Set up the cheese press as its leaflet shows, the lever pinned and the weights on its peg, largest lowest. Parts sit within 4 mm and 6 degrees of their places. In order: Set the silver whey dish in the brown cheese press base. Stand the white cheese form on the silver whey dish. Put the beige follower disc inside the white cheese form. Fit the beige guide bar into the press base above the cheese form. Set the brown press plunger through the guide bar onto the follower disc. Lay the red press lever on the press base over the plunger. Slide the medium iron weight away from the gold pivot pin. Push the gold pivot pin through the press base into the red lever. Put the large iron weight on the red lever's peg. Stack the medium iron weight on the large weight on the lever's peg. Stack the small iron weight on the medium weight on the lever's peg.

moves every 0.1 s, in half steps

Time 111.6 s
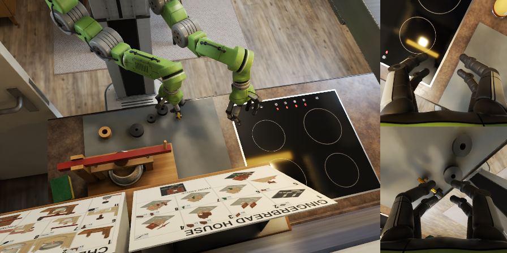C566 R504744379497600508413494550026t518478645i518521646m482521645r482480646e443700418 L576726360526590465419500441061t518539647i518462647m482461647r482538647e518701439

R524494501505436508500t500499501i500501501m500502501r500498501
R525498503507434507500
R524496501507436509500
R522496502507442509500i500503501e543470487 Le502502498
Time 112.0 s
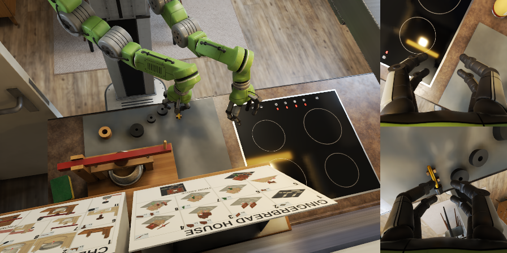C566 R510744379486599509401486505028t518477647i518522647m482522646r482478647e452694414 L576726359526590465419500441061t518539647i518462647m482461647r482538647e518701439

R518498502507450505500e537476490
R512498503504462504500 Le502498496
R508498503502476502500
R502496502500488500500
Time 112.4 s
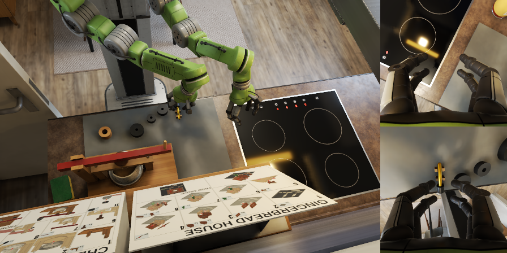C566 R513744379481598509403483481029t518477647i518522647m482523647r482478647e458690413 L576726359526590465419500441061t518539647i518462647m482461647r482538647e518701439

R498498502500496500500
hold
hold
R498518502
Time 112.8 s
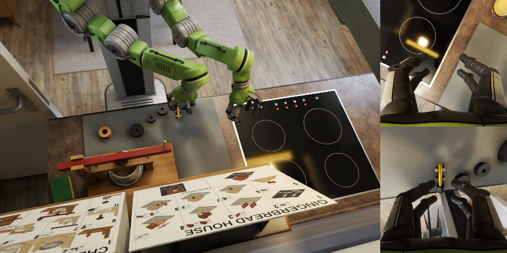C566 R513744379481598509403483480029t518477647i518522647m482523647r482478647e459690413 L576726359526590465419500441061t518539647i518462647m482461647r482538647e518701439

R498536502500502500500
R496542502500504500500
R498536500
R496532502
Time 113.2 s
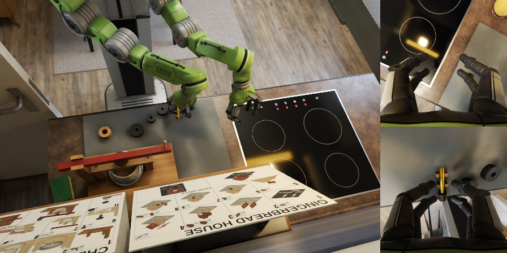C566 R513752379480598509403482482029t518477647i518522647m482523647r482478647e459695413 L576726359526590465419500441061t518539647i518462647m482461647r482538647e518701439

R496526502
R496514502
hold
hold
Rt500503500i500497500m500497500r500503500
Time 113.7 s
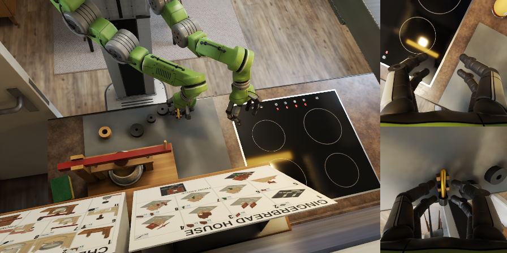C566 R513755379481598509403483482029t518477647i518522647m482523647r482478647e458697413 L576726360526590465419500441061t518539647i518462647m482461647r482538647e518701439

Rt500505500i500495500m500495500r500505500
Rt500505500i500495500r500505500
Rt500505500i500494500m500495500r500505500
Rt500505500i500495500m500495500r500505500
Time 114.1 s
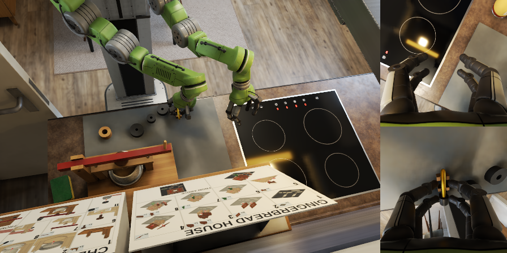C566 R513755379481598509403483482017t518483647i518516647m482518647r482482647e458697413 L576726360526590465419500441061t518539647i518462647m482461647r482538647e518701439

Rt500505500i500494500m500495500r500502500
Rt500505500i500494500m500500499r500500499
Rt500505500i500494500m500500499r500500499
R498500502t500505500i500494500
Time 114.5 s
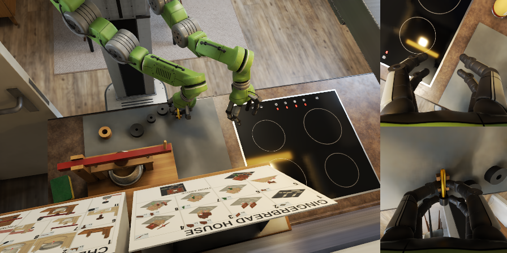C566 R513755379481598509403483482006t518489647i518511647m482518647r482482647e458697413 L576726360526590465419500441061t518539647i518462647m482461647r482538647e518701439

Rt500501499i500498499m500498499r500502499
Rt500509495i500485492m500484494r500516494
Rt500518490i500473484m500472487r500528487
Rt500523486i500467478m500465481r500535481
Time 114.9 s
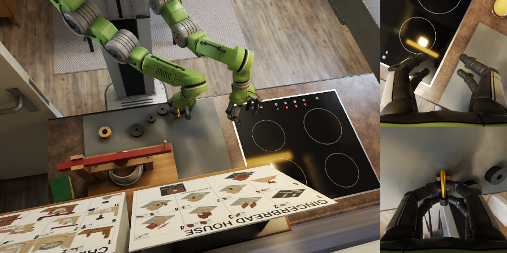C566 R513755379481598509403483482001t518491645i518508646m482516646r482485646e458697413 L576726360526590465419500441061t518539647i518462647m482461647r482538647e518701439

Rt500522488r500533482
Ri500469481r500533482
Rm500467482r500532483
hold
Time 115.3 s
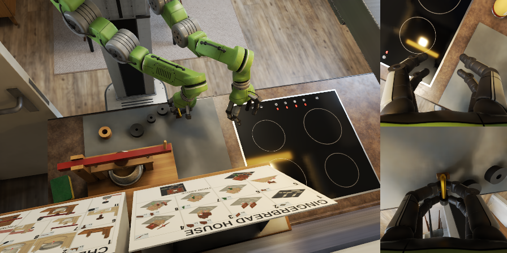C566 R513755379481598509403483482000t518494644i518503644m482516645r482485645e459696413 L576726360526590465419500441061t518539647i518462647m482461647r482538647e518701439

R496500502498500498500
R494482503490500497500
R494462501481502496500
R488442497473514493500
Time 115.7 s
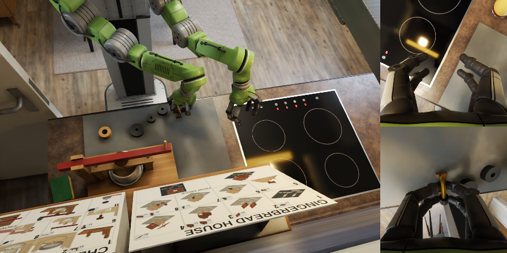C566 R513750379483599501403484485000t518494644i518503644m482516645r482485645e457697415 L576726359526590465419500441061t518539647i518462647m482461647r482538647e518701439

R479434490467526490500
R468430481462544486500
R457430473460560482500
R444430464463570476500
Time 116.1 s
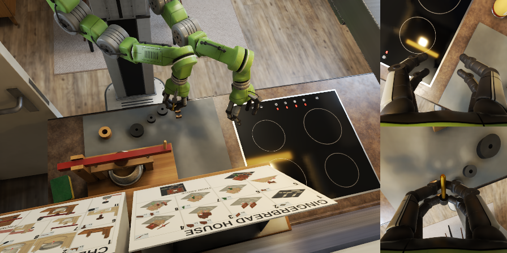C566 R506736374491597479402496521000t518494645i518503644m482516645r482485645e449700421 L576726360526590465419500441061t518539647i518462647m482461647r482538647e518701439

R435432459469574473500
R426434454476576468500
R420438451482578466500
R414440449486578463500
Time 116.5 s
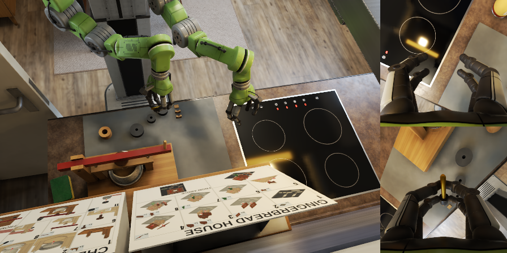C566 R491722364499594466429523567000t518494645i518503644m482516645r482485645e438701423 L576726359526590465419500441061t518539647i518462647m482461647r482538647e518701439

R414438447488576463500
R414438447488576463500
R416440449486578463500
R418444449488578463500
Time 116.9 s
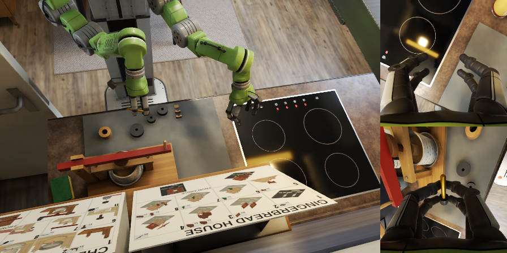C566 R474710353503590457482543588000t518494645i518503644m482516645r482485645e428699423 L576726360526590465419500441061t518539647i518462647m482461647r482538647e518701439

R422446446490576463500
R429452440496576464500
R436460435500576464500
R444468430506576463500
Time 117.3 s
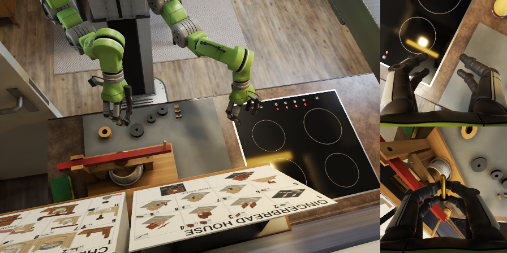C566 R460701340502589454542542581000t518494645i518503644m482516645r482485645e424694418 L576726360526590465419500441061t518539647i518462647m482461647r482538647e518701439

R450472427510576463500e494458446 Le500502498
R451474425512576460500
R451474425512574460500
R457480420514572466500
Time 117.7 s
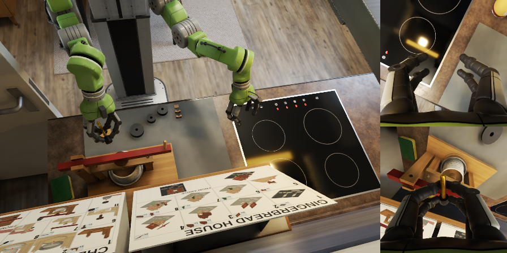C566 R451696324503592461586517548000t518494645i518503644m482516645r482485645e422684407 L576726359526590465419500441061t518539647i518462647m482461647r482538647e518702439

R466484413519566472500
R482498407524550481500
R496510408525534489500
R503518423516520496500
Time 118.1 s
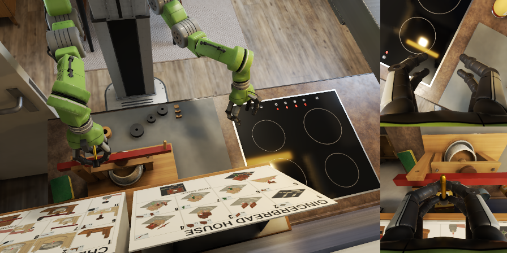C566 R447697305503597477598501518000t518494645i518503644m482516645r482485645e422668389 L576726359526590465419500441061t518539647i518462647m482461647r482538647e518702439

R506522443506510497500
R506524463498504498500
R505520475
R503512490
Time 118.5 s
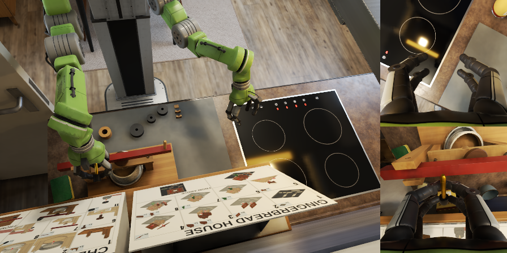C566 R448702297503597478599500515000t518494645i518503644m482516645r482485645e423665381 L576726360526590465419500441061t518539647i518462647m482461647r482538647e518702439

R502504498496498498500
hold
hold
hold
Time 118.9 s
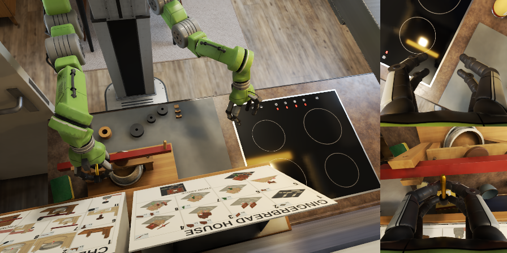C566 R449702297504597476599500515000t518494645i518503644m482516645r482485645e423666381 L576726359526590465419500441061t518539647i518462647m482461647r482538647e518702439

hold
R498496504
R499496506
hold
hold
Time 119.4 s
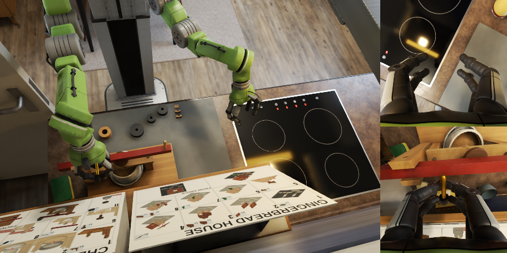C566 R449702297504597476599500515000t518494645i518503644m482516645r482485645e424667382 L576726360526590465419500441061t518539647i518462647m482461647r482538647e518702439

hold
R499506488498498500500
R497512476496496498500
R495516470494496499500
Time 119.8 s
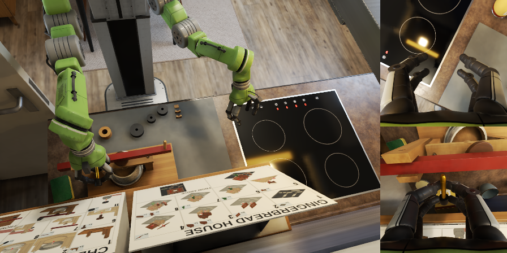C566 R449704294504597475599500517000t518494645i518503644m482516645r482485645e424667380 L576726360526590465419500441061t518539647i518462647m482461647r482538647e518702439

R489518475490498497500
R486516481486498498500
R481514488486500498500
R475512491488500497500
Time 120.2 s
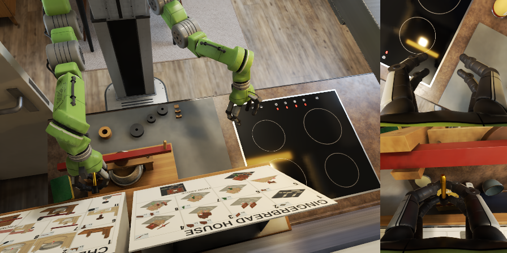C566 R446707289506594467598500518000t518494645i518503644m482516645r482485645e422672380 L576726359526590465419500441061t518539647i518462647m482461647r482538647e518702439

R467512492492500497500e482530502
R463512492e481524496 Le502496496
R459510493
R461504494
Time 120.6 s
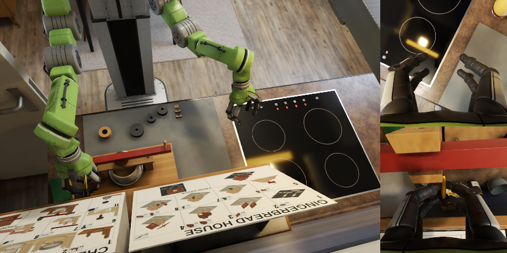C566 R439709287507593464598499518000t518494645i518503644m482516645r482485645e418677380 L576726359526590465419500441061t518539647i518462647m482461647r482538647e518701439

R468502498
R480498500 L498498504500500500500
hold
hold
hold
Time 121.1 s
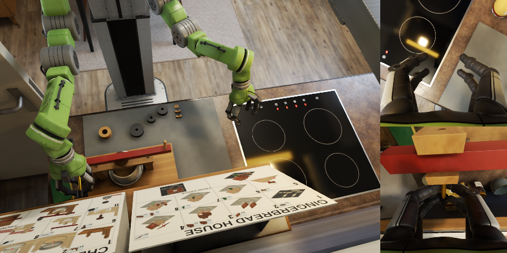C566 R435710286507593464598499518000t518494645i518503644m482516645r482485645e416678380 L576726360526590465419500441061t518539647i518462647m482461647r482538647e518701439

hold
R497498506498500500500 L498498500
R495498511
R495498513
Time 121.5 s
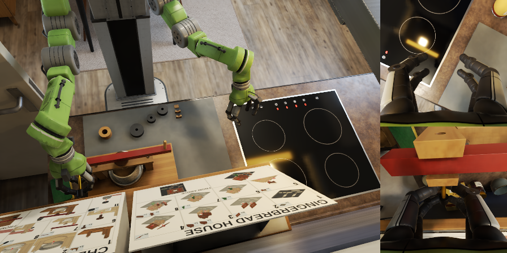C566 R435710287507593464598500518000t518494645i518503644m482516645r482485645e416679381 L576726359526590465419500441061t518539647i518462647m482461647r482538647e518701439

R497498512
R497498510
R497498510
R497498510
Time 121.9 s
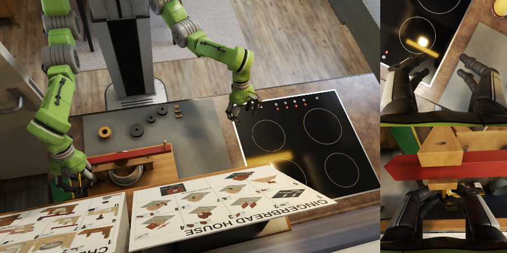C566 R435710289507593463598500518000t518494645i518503644m482516645r482485645e416680382 L576726359526590465419500441061t518539647i518462647m482461647r482538647e518701439

R497498512
R495498513
R495498513
hold
